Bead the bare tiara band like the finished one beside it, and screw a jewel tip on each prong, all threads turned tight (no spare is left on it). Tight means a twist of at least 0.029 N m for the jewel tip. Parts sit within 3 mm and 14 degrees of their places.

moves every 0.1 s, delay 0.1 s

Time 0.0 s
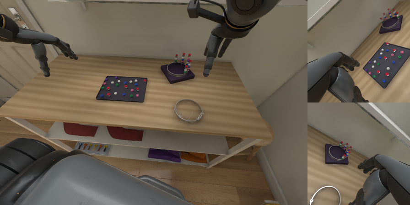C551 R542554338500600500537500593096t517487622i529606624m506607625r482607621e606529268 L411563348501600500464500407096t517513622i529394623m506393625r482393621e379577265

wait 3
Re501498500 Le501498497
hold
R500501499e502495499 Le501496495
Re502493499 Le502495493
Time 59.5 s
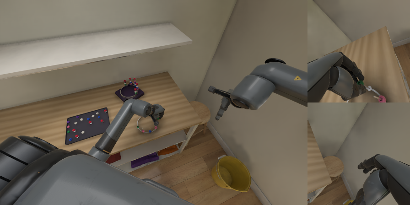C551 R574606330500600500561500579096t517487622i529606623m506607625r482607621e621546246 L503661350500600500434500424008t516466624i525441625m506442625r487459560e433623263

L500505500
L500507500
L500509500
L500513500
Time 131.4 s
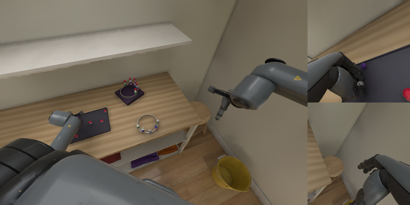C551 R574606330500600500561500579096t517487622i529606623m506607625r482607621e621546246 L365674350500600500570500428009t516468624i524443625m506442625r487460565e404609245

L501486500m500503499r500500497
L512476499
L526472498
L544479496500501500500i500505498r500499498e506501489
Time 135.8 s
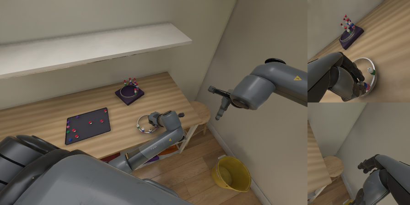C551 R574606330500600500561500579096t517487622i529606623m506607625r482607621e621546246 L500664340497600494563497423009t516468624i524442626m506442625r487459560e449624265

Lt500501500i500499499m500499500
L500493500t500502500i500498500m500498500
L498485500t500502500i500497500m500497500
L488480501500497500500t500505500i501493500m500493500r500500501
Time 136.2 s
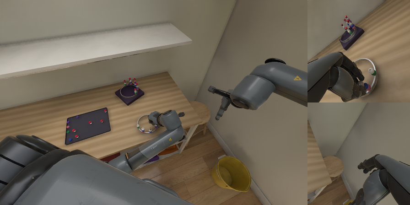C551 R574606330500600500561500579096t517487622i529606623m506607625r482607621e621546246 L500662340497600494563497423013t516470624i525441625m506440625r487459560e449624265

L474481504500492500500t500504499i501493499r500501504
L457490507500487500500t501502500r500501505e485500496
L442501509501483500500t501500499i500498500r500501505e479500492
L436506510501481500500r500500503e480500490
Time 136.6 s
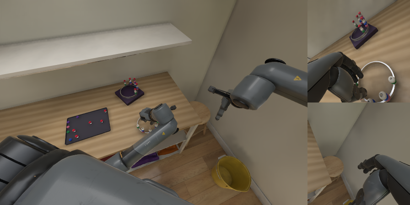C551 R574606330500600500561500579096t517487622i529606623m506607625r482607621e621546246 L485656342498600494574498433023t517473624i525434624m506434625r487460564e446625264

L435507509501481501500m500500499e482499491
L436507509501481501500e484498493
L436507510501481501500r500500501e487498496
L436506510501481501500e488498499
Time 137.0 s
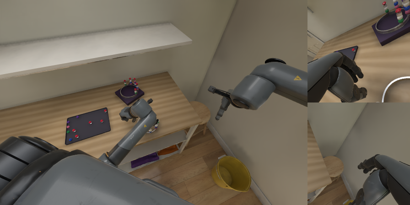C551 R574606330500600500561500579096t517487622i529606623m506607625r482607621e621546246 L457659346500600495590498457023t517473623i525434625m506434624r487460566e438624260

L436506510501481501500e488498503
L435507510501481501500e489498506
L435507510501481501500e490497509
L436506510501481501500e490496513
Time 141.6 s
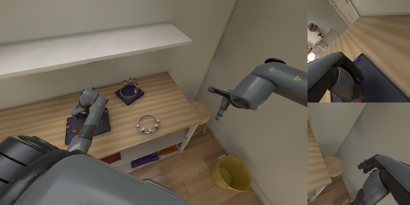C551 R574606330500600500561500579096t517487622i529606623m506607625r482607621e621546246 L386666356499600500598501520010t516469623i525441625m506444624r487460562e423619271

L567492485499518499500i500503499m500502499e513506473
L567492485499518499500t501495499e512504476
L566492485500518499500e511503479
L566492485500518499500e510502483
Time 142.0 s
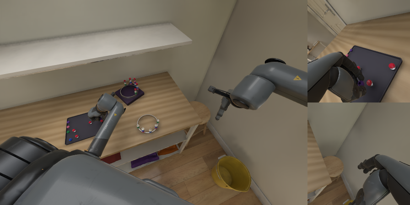C551 R574606330500600500561500579096t517487622i529606623m506607625r482607621e621546246 L415662349500600500600500493009t517469623i525442624m506444624r487459560e429622258

L567492485500518500500e504500489
L566492485500518500500e497499497
L566492485500518499500e500500501
L566492485499518499500e508502503
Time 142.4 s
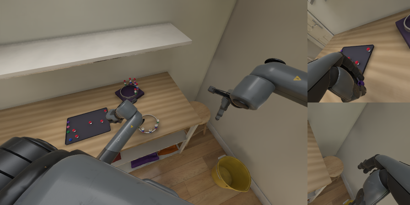C551 R574606330500600500561500579096t517487622i529606623m506607625r482607621e621546246 L444659343499600501594501466009t517469623i525442624m506444624r487459560e430623253

L566492485499519499500e513503505
L565492485500518499500e515504507
L560492487500516499500e516503509
L552493489500515500500
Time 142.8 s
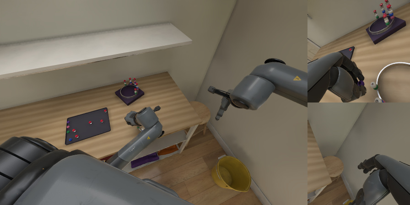C551 R574606330500600500561500579096t517487622i529606623m506607625r482607621e621546246 L473655336500600500581501441009t517469623i525442624m506444624r487459560e435624255

L537496492500511500500t501496499m500501500r500500499
L522498495500506499500
L510499497
L503499499500501499500t500497500m500501500r500500501
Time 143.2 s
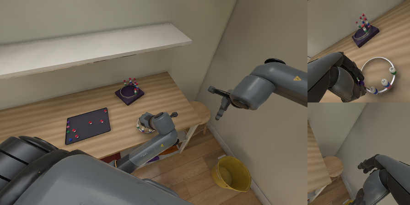C551 R574606330500600500561500579096t517487622i529606623m506607625r482607621e621546246 L490653333499600500570501429010t517469623i525442624m506444624r487459560e441624258

hold
hold
L498502501498500499500t501496499
L498504502496500499500
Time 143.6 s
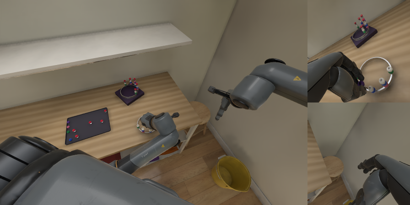C551 R574606330500600500561500579096t517487622i529606623m506607625r482607621e621546246 L491653333500600500570500428010t517469624i525442624m506444625r487459561e441624258

L498504503496500499500
L498503503497500498500
L498504501498500499500
L499506500
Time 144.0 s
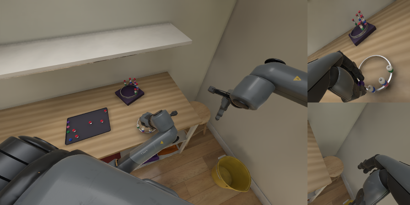C551 R574606330500600500561500579096t517487622i529606623m506607625r482607621e621546246 L491655333503600495569495428010t517469624i525442624m506444625r487459561e442625258

L500507500
L500509500
L500513500
L500516500
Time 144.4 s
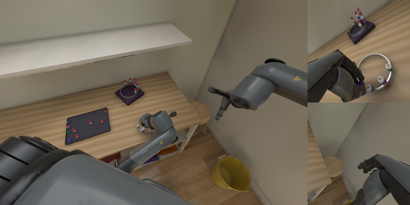C551 R574606330500600500561500579096t517487622i529606623m506607625r482607621e621546246 L490658333502600494570494428010t517469624i525442624m506444625r487459561e442625258

L500514500
L500509500
L500505500
hold
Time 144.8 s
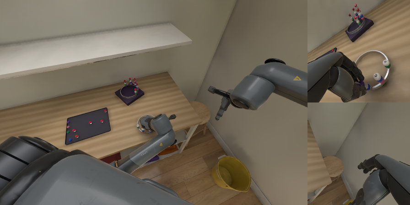C551 R574606330500600500561500579096t517487622i529606623m506607625r482607621e621546246 L490664333502600494570494428010t517469624i525442624m506444625r487459561e441624257

hold
hold
L500499500t500498500i500501500
Lt499500500i500501500m500501500
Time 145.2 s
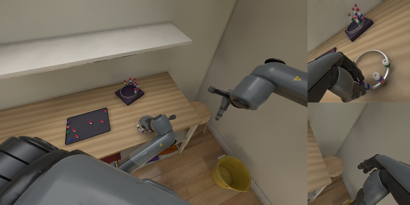C551 R574606330500600500561500579096t517487622i529606623m506607625r482607621e621546246 L490664333502600494570494428010t517469624i525442624m506444625r487459561e441624257

Lt500501500i500499500m500499500
Lt500502500i500498500m500498500
L500493500t501502500i500497500m500497500
L499484500t500503500i500497500m500496500e498500504
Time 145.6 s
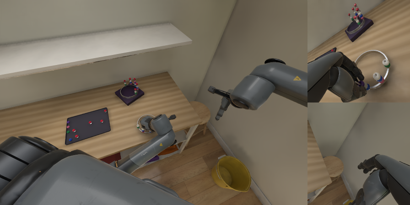C551 R574606330500600500561500579096t517487622i529606623m506607625r482607621e621546246 L490664333502600494570494428013t516471624i525440625m506443625r487459561e441624257

L495473500500501500500t500503500i500495500m500492500r500501502
L487468501500504500500t500501500r500501504
L467482502500512500500i500496500m500495500r500501505
L447500503500520500500i500498500
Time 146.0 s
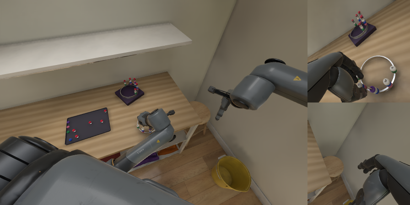C551 R574607330500600500561500579096t517487622i529606623m506607625r482607621e621546246 L486652334503600495566494425022t517473624i525435625m506435625r487460563e439624258

L436508504501524499500r500500502e428476475
L433509505501524499500r500500501e428466473
L433509504501524500500e435457472
L434509504501525500500
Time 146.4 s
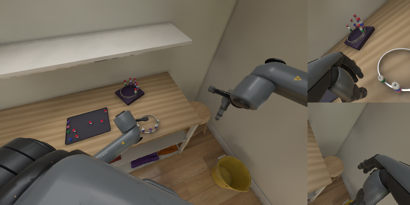C551 R575606330500600500561500579096t517487622i529606623m506607625r482607621e621546246 L458655336501600494535494406023t517473624i525434625m506434625r487460566e411614248

L435509504501525500500
L434509504501524500500
L433510504501524499500
L434510503501524499500e464433510
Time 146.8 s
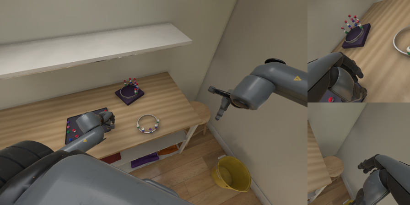C551 R574606330500600500561500579096t517487622i529606623m506607625r482607621e621546246 L429659338499600495497495400023t517473624i525434625m506434625r487460566e388591239

L438508503501523499500e470432524
L442507503501521499500
L448506503501519499500
L454506503501516499500
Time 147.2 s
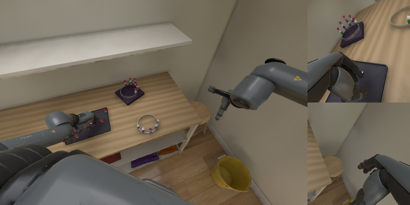C551 R574606330500600500561500579096t517487622i529606623m506607625r482607621e621546246 L402662339500600497463497407023t517473624i525434625m506434625r487460566e375561249

L458506504501515499500e509460561
L459504504501515500500e511481547
L459503503500515500500e506502525
L460504502500515499500e500520508
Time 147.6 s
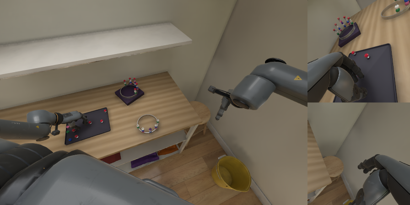C551 R574606330500600500561500579096t517487622i529606623m506607625r482607621e621546245 L383664341499600499442499418023t517473624i525434625m506434625r487460566e377543273

Re500499501 L461507500500516499500e498531501
Re500500501 L459508499499516499500e500539502
L457508501499516500500e504546506
L465506502500513500500e507542509
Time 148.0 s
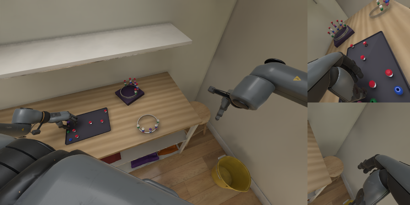C551 R574606330500600500561499579096t517487622i529606623m506607625r482607621e621546246 L365666343500600500424500435023t517473624i525434625m506434625r487460566e377555276

L477503502500509500500e509529509
L488500501500505500500
hold
L499500500
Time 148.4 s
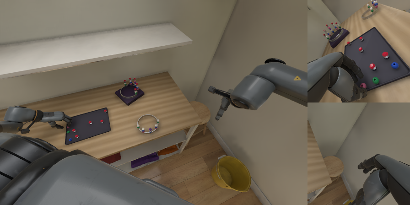C551 R574606330500600500561500579096t517487622i529606623m506607625r482607621e621546246 L356668343501600500417500444023t517473624i525434625m506434625r487460566e380569279

hold
hold
hold
Le500503496
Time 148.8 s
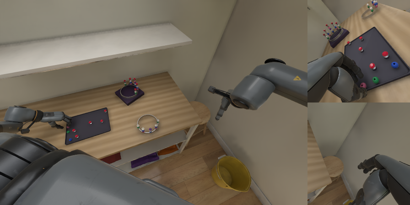C551 R574606330500600500561500579096t517487622i529606623m506607625r482607621e621546246 L356668343500600500417500444023t517473624i525434625m506434625r487460566e380570280

Le500508492
L500500500e501511491
Le502513492
Le503513492
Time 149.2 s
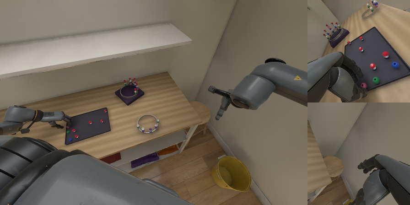C551 R574606330500600500561500579096t517487622i529606623m506607625r482607621e621546246 L356668343500600500417500444023t517473624i525434625m506434625r487460566e380573277

L500500500e503513493
Le504513494
Le505513495
L500500500e506513496
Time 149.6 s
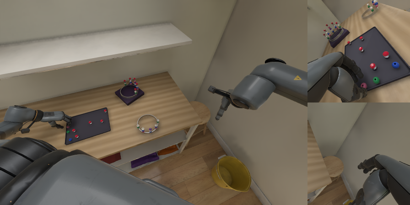C551 R574606330500600500561500579096t517487622i529606623m506607625r482607621e621546246 L356668343500600500417500444023t517473624i525434625m506434625r487460566e382579274

L500500501e506511498
Le506512499
Le507512498
Le506511499
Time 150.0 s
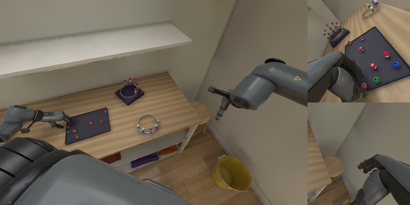C551 R574606330500600500561500579096t517487622i529606623m506607625r482607621e621546246 L356668343500600500417500444023t517473624i525434625m506434625r487460566e384584273

L500499501500500501500e506510500
Le506510500
Le506510502
Le506510502
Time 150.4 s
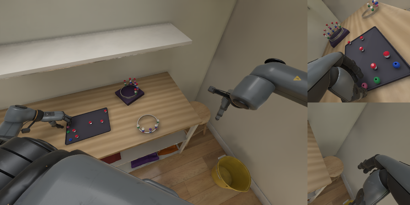C551 R574606330500600500561500579096t517487622i529606623m506607625r482607621e621546246 L356668343500600500417500444023t517473624i525434625m506434625r487460566e387589273

Le506509503
hold
hold
hold
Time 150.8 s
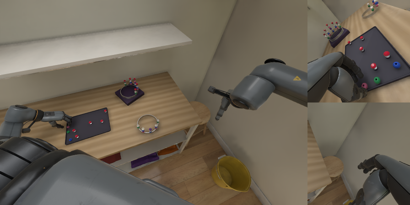C551 R574606330500600500561500579096t517487622i529606623m506607625r482607621e621546246 L356668343500600500417500444023t517473624i525434625m506434625r487460566e389593274

L501502504
L502504507
L501506506
L500507502
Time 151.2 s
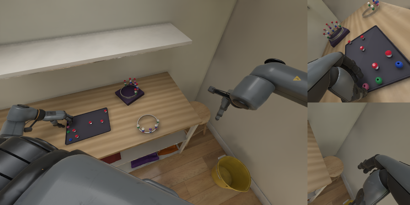C551 R574607330500600500561500579096t517487622i529606623m506607625r482607621e621546246 L356669345500600500417500444023t517473624i525434625m506434625r487460566e390593276

L502505501
L504502501
L506500502
L507500503
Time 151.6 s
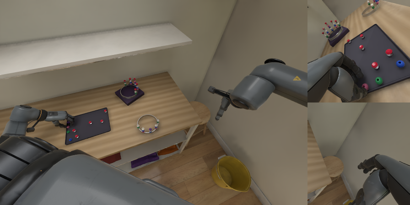C551 R574606330500600500561500579096t517487622i529606623m506607625r482607621e621546246 L357671345500600500417500444023t517473624i525434625m506434625r487460566e391593278

L507500503
L507500503
L507500502
L507500502
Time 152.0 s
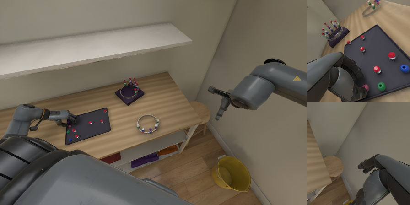C551 R574607330500600500561500579096t517487622i529606623m506607625r482607621e621546246 L361671347500600500417500444023t517473624i525434625m506434625r487460566e391594276

L506500502
L504500502
L502497501
L499495500
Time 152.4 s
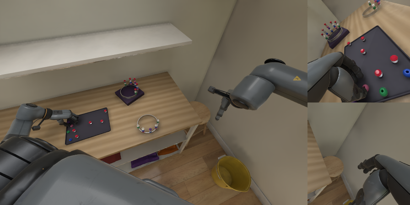C551 R574607330500600500561500579096t517487622i529606623m506607625r482607621e621546246 L363671348500600500417500444023t517473624i525434625m506434625r487460566e391595274

L495493498
L493491497
L494492497
L495496497
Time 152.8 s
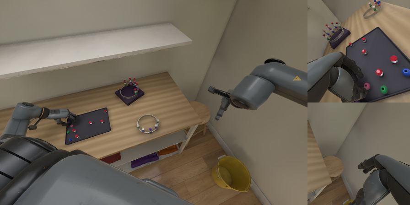C551 R574606330500600500561500579096t517487622i529606623m506607625r482607621e621546246 L361668347500600500417500444023t517473624i525434625m506434625r487460566e390594273

hold
hold
L500499500
hold
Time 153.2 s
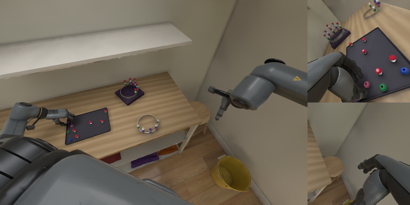C551 R574607330500600500561500579096t517487622i529606623m506607625r482607621e621546246 L360667346500600500417500444023t517473624i525434625m506434625r487460566e390593273

L500500500
L502503500
L503507499
L504512499
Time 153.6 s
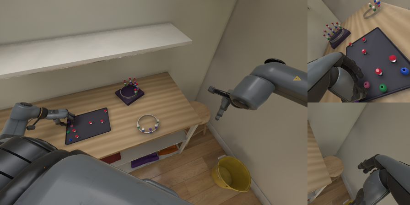C551 R574606330500600500561500579096t517487622i529606623m506607625r482607621e621546246 L360668346500600500417500444023t517473624i525434625m506434625r487460566e390593273

L503514499
L502512500
L501509500
hold
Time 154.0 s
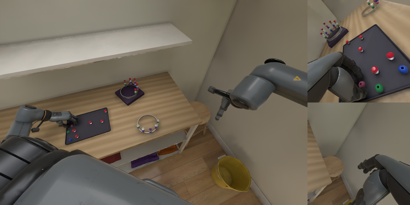C551 R574607330500600500561500579096t517487622i529606623m506607625r482607621e621546246 L361673346500600500417500444023t517473624i525434625m506434625r487460566e391595275

L500501500
L500501500500501500500
hold
hold
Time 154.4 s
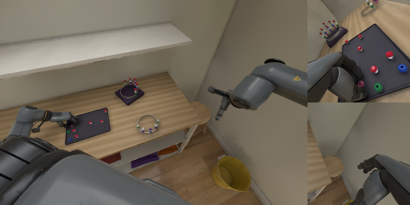C551 R574607330500600500561500579096t517487622i529606623m506607625r482607621e621546246 L361674346500600500417500444022t517473624i525434625m506434625r487460566e392595276

Lt500496499i500502500m500503500
Lt500494500i500504500m500505500
Li500504500m500505500
Lt500496500i500505500m500505500
Lt500495500i500505500m500505500
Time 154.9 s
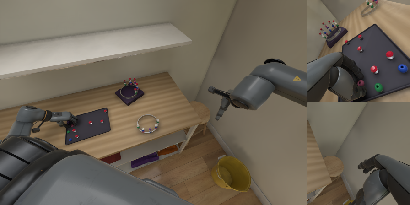C551 R574607330500600500561500579096t517487622i529606623m506607625r482607621e621546246 L361674346500600500417500444015t517469624i525437625m506438625r487460566e392595276

Lt500494500i500505500m500505500
Lt500499500i500500499m500505500
Lt500496498i500502499m500501499
Lt501492497i500504498m500502498r500500498
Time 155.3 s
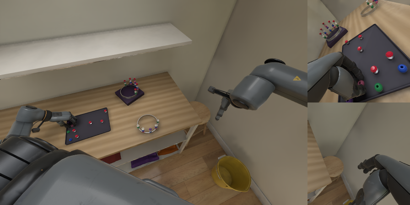C551 R574607330500600500561500579096t517487622i529606623m506607625r482607621e621546246 L361674346500600500417500444010t517468625i525440625m506443625r487460566e391595276

Lr500500497
L500500500i500504499
L500494500r500500497
L503488500
